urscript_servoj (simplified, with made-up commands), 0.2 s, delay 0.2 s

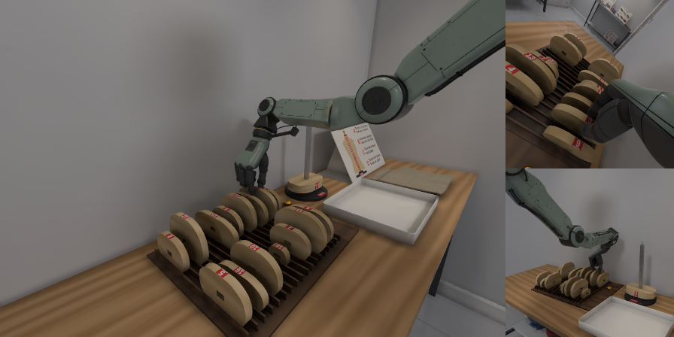R joints 11 40 50 31 -92 -93, 695 -17 112, -1 -11 -99, 11 99 -11, 3, tips 19 40 149, 21 72 151, 8 52 90, -13 48 80. Torso joints 741. Camera 285 552 416, 57 -76 -31, -81 -59 -2
servoj([0.1847, 0.7036, 0.8695, 0.5384, -1.6062, -1.6317])
rq_move(248)
set_thumb([0.019, 0.040, 0.149])
set_index([0.021, 0.072, 0.151])
set_middle([0.008, 0.052, 0.090])
set_ring([-0.013, 0.048, 0.080])
set_torso([0.741])

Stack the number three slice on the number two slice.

servoj([0.1855, 0.7009, 0.8855, 0.5385, -1.6177, -1.6258])
rq_move(255)
set_thumb([0.021, 0.060, 0.142])
set_index([0.025, 0.049, 0.142])
set_middle([0.008, 0.052, 0.083])
set_ring([-0.013, 0.048, 0.074])
